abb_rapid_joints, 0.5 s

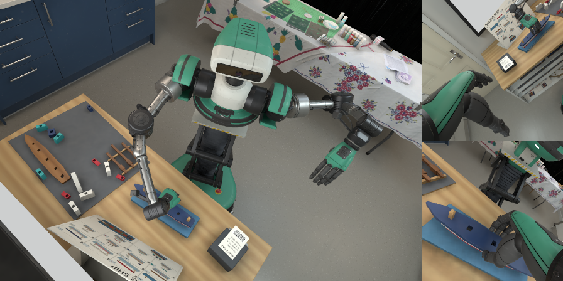R joints 91 19 -98 55 116 -105 -127, 501 -125 67, 0 -8 -100, -97 25 -2, 42, tips 15 18 124, 21 74 125, 4 74 126, -12 74 121, -28 70 110. L joints 92 118 -50 120 124 -84 -18, 297 412 364, 0 0 -100, -87 49 1, 96, tips 15 12 123, 21 -106 124, 4 -106 125, -13 -107 122, -28 -104 102. Torso joints 243. Base. Camera 894 -8 1146, -59 -1 -81, -25 95 17
T_ROB_R: MoveAbsJ [90.9,18.9,-97.6,55.0,116.0,-104.8,-126.7], vmax, fine, tool0;
T_ROB_R: g_MoveTo 41.7;
T_ROB_R: Set_thumb [15.0,17.7,124.4];
T_ROB_R: Set_index [21.2,74.4,125.3];
T_ROB_R: Set_middle [3.8,74.4,125.6];
T_ROB_R: Set_ring [-12.3,74.1,121.1];
T_ROB_R: Set_little [-27.7,70.1,109.6];
T_ROB_L: MoveAbsJ [92.4,117.8,-50.0,119.8,124.1,-84.4,-18.3], vmax, fine, tool0;
T_ROB_L: g_MoveTo 96.0;
T_ROB_L: Set_thumb [15.0,12.0,123.1];
T_ROB_L: Set_index [21.1,-105.7,124.2];
T_ROB_L: Set_middle [4.0,-106.2,125.3];
T_ROB_L: Set_ring [-12.5,-106.9,121.5];
T_ROB_L: Set_little [-28.1,-104.4,102.2];
Set_torso [243.3];
Set_base [0.0,0.0,0.0];

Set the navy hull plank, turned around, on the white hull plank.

T_ROB_R: MoveAbsJ [90.6,18.8,-97.6,54.7,115.8,-104.5,-126.8], vmax, fine, tool0;
T_ROB_R: g_MoveTo 42.6;
T_ROB_R: Set_thumb [15.1,16.3,124.4];
T_ROB_R: Set_index [21.5,75.6,125.5];
T_ROB_R: Set_middle [3.7,75.6,125.7];
T_ROB_R: Set_ring [-12.4,75.3,121.2];
T_ROB_R: Set_little [-27.7,71.5,109.6];
Set_base [0.2,0.0,0.0];
